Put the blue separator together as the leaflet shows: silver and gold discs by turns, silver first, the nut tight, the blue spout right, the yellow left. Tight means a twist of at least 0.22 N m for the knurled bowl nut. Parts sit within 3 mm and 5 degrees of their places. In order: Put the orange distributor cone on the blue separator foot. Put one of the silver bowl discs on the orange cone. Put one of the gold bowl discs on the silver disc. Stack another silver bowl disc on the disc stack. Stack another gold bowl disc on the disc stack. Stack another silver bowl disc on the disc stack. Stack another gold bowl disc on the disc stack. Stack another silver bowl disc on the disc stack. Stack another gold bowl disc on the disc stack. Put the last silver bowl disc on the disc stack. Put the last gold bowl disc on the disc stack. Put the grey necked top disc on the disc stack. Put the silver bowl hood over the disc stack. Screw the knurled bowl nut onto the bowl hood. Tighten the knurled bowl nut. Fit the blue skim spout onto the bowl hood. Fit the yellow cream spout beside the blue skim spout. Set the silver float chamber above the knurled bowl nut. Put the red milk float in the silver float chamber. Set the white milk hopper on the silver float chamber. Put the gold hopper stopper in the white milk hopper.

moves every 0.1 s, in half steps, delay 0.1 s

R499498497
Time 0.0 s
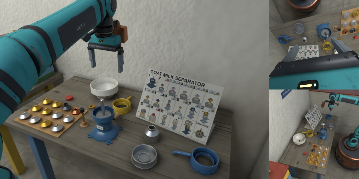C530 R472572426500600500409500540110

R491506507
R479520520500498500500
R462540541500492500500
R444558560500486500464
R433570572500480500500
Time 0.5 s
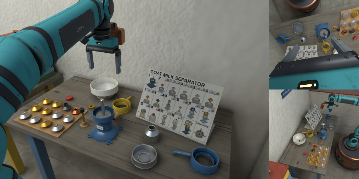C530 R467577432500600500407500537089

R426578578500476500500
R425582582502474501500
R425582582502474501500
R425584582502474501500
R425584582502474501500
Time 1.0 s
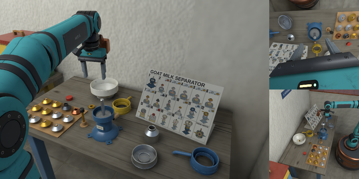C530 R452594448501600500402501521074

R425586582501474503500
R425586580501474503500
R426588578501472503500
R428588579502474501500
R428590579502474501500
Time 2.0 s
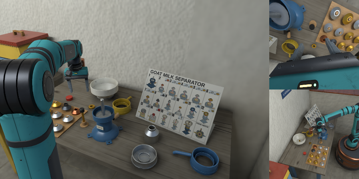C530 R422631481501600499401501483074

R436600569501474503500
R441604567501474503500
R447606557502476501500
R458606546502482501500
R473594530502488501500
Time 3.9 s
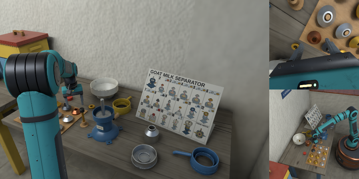C530 R408663496500600500407500464074

R501514498
R501530496
R501542496
R501546496
R501544496
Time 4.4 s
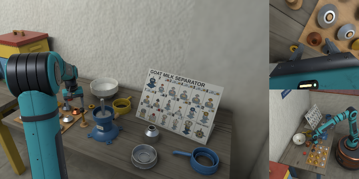C530 R409668496500600500407500464074

R501538498
R501524498
hold
hold
hold
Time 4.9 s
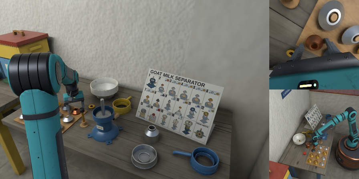C530 R409675495500600500407500464074

hold
R501498498500500500460
R501498498500500500460
R501496498500500500460
R501496498500500500490
R501496498500500500490
R501496498500500500490
hold
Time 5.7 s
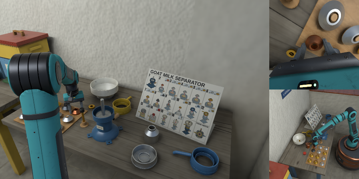C530 R409675495500600500407500464058

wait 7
R501474498
R501452498
R501436498
R504434495
R517430485
R531424469
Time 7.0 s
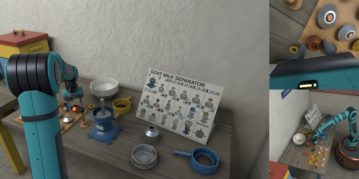C530 R409667495500600500407500464058

R550414455
R563406443
R573402436
R576402433
R577404430
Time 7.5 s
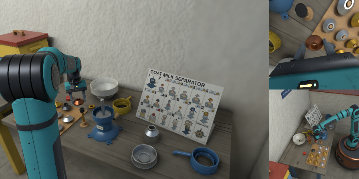C530 R420648486500600500407500464058

R580408428
R583410427
R583412425
R586414424
R588418423
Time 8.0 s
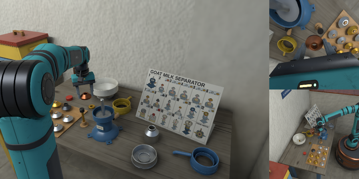C530 R436630472499600500407500464058

R589426421
R589438421
R582460429
R569484439
R549510457
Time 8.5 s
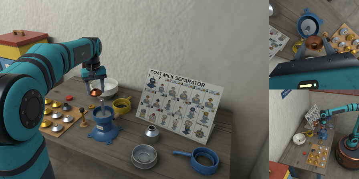C530 R454618457499600500407500464058

R530524473
R514524486
hold
hold
hold
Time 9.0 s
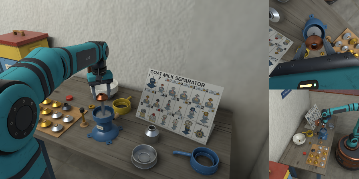C530 R459622453500600500407500464058

hold
hold
hold
hold
R499498497
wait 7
R500504500
R498512499
R498522499
R499532497
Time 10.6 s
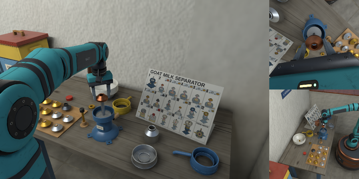C530 R459623453500600500407500464058

R501544498
R501554498
R501560498
R501564498
R499562497
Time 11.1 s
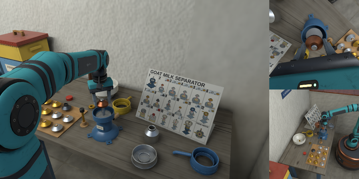C530 R459632453500600500407500464058

R499560497
R499548497
R501534498
R501518498
hold
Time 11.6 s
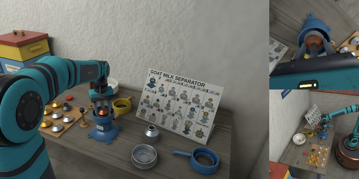C530 R459644453500600500407500464058

hold
hold
hold
R501498498500500500513
hold
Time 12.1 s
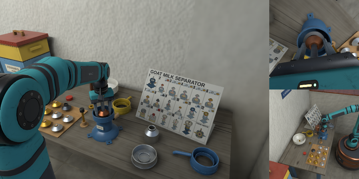C530 R459645453500600500407500464061

hold
hold
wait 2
R498474499
R498450499
R499422497
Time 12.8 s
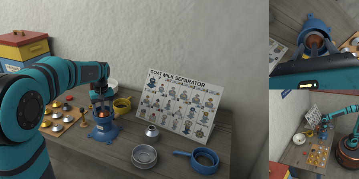C530 R459642453500600500407500464071

R499408497
R498402499
R493404502
R472420510
R448442518500500500504
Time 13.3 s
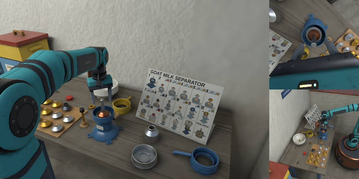C530 R457624453500600500407500464071

R418476532
R396506540
R383532546
R378550546
R381562545
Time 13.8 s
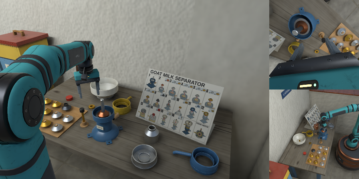C530 R437625461501600500407500464075

R384570544
R388578544
R391582543
R396588540
R402592536
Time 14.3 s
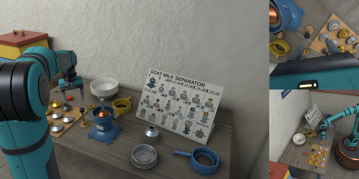C530 R415641471501600500407500464075

R417596531
R434596525
R457584515
R478566506
R493540502
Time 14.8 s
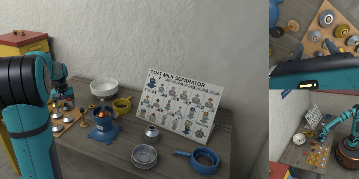C530 R402658475500600500407500464075

hold
hold
hold
hold
R501512498
R501528498
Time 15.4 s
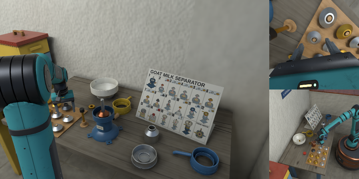C530 R401662476500600500407500464075

R501544498
R501548498
R501544498
R501536498
R501524498
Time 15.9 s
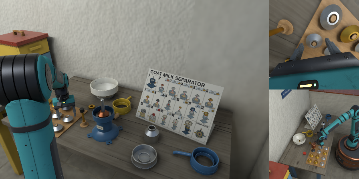C530 R401671476500600500407500464075

hold
hold
R501498498500500500460
R501496498500500500460
R501496498500500500460
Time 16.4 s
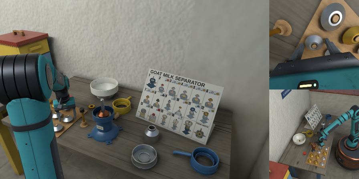C530 R401673476500600500407500464058

R501496498500500500490
R501496498500500500490
R501498498500500500490
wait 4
R501472498
R501444496
R509408495
